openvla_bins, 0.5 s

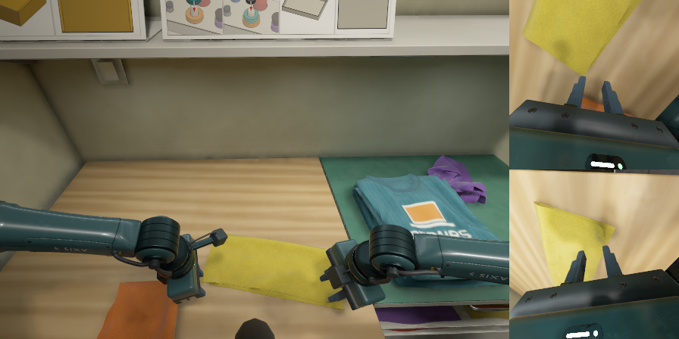R 164 256 541, -23 63 74, 28 77 -57, 32. L -123 250 547, 14 66 74, 24 70 -67, 31. Base. Head 0 40. Camera 1394, 0 -77 -64

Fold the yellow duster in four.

108 98 107 134 113 103 74 124 93 116 115 105 102 73 128 128 128 128 128
